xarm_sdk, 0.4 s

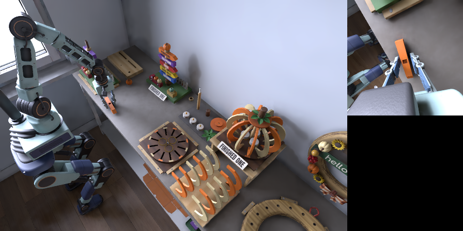R 368 -13 26, 0 1 -100, 99 -13 0, 35. Base. Camera 95 -972 1053, 39 49 -78, 77 -63 -1
arm.set_servo_cartesian([368.2, -12.8, 25.9, 179.8, -0.7, 82.8])
arm.set_gripper_position(218)
base.move(0.0, 0.0, 0.0)

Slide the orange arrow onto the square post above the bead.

arm.set_servo_cartesian([367.8, -13.4, 24.8, 180.0, -0.2, 82.8])
arm.set_gripper_position(58)
base.move(0.0, 0.1, 0.0)
